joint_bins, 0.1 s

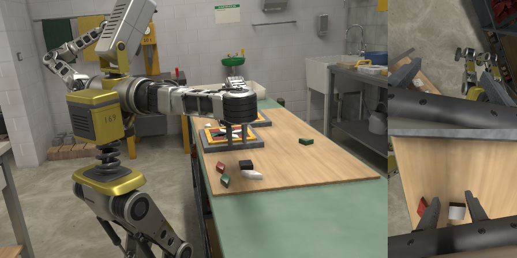R joints 83 96 -81 136 -88 90 -19, 274 -350 948, 0 0 -100, 86 -51 0, 46. L joints 169 72 -129 114 -54 115 -137, 282 339 1179, 0 0 -100, 0 -100 0, 110. Torso joints 395. Base. Camera -665 -974 1368, 71 63 -31, 64 -76 -8

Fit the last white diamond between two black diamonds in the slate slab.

136 146 118 128 126 128 104 107 128 128 128 128 128 128 128 255 128 128 128 128
